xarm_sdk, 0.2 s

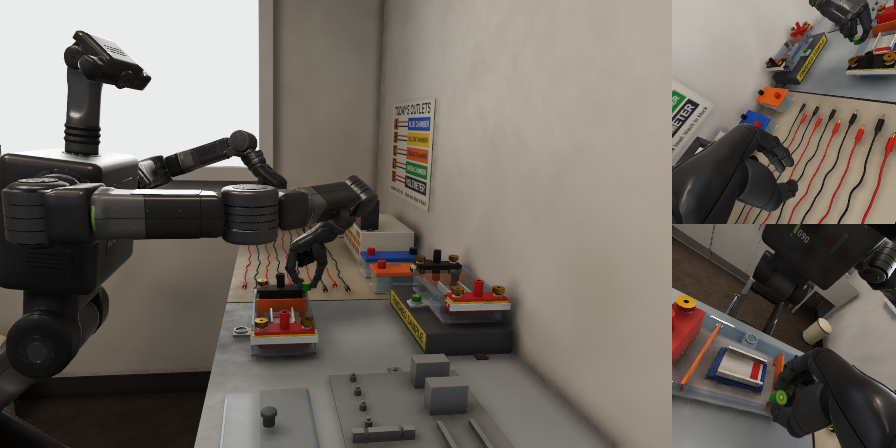R 486 8 100, 0 1 -100, -97 26 0, 14, tips 15 32 124, 24 61 125, 6 61 125, -10 42 56, -22 42 51. L 409 427 193, 0 0 -100, -86 50 0, 16, tips 15 -31 125, 24 -62 126, 6 -62 125, -10 -41 66, -21 -39 59. Base. Camera 405 -1056 442, 13 97 -19, 99 -13 3
right.set_servo_cartesian([486.5, 7.8, 99.9, -179.8, 0.4, -105.0])
right.set_gripper_position(124)
right.move_thumb(15.1, 31.9, 123.6)
right.move_index(23.6, 61.0, 125.2)
right.move_middle(6.2, 60.8, 124.9)
right.move_ring(-10.5, 42.4, 56.0)
right.move_little(-21.9, 41.5, 51.0)
left.set_servo_cartesian([408.6, 427.3, 192.6, -180.0, 0.3, -120.1])
left.set_gripper_position(138)
left.move_thumb(15.2, -31.5, 124.6)
left.move_index(23.5, -61.9, 125.7)
left.move_middle(6.0, -62.4, 125.4)
left.move_ring(-10.1, -40.5, 66.2)
left.move_little(-21.1, -39.5, 59.3)
base.move(0.0, 0.0, 0.0)

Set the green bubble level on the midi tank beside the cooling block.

right.set_servo_cartesian([470.4, 1.3, 99.7, -179.9, 0.3, -94.6])
right.set_gripper_position(0)
right.move_thumb(16.8, 45.1, 119.2)
right.move_index(22.4, 53.8, 122.9)
right.move_middle(6.0, 54.4, 122.4)
right.move_ring(-10.2, 42.3, 56.0)
right.move_little(-21.5, 41.5, 51.0)
left.set_servo_cartesian([408.5, 427.2, 192.8, -180.0, 0.3, -120.1])
left.move_thumb(15.4, -32.1, 124.5)
left.move_index(23.5, -61.2, 125.6)
left.move_middle(5.9, -61.8, 125.3)
left.move_ring(-10.2, -40.6, 65.9)
left.move_little(-21.2, -39.4, 59.1)
base.move(0.0, -0.1, 0.0)
